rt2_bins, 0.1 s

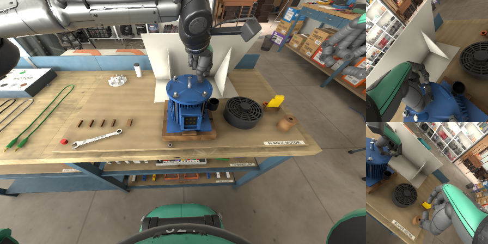R 377 -332 276, 0 1 -100, 98 17 1, 11, tips 17 29 106, 17 66 108, 6 43 74, -10 41 66, -21 39 60. L 512 -78 177, 1 1 -100, -94 35 0, 0, tips 20 -37 105, 24 -55 106, 6 -43 70, -10 -40 62, -21 -39 56. Base. Head -2 43. Camera 144 -4 410, 62 -2 -78, -3 -100 0

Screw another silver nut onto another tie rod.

0 128 128 128 128 128 128 226 128 128 128 128 128 128 128 128 128 128 128 128 128 128 128 128 128 128 129 127 90 255 128 128 128 128 128 128 128 128 126 128 128 126 128 128 127 128 128 128 128 128
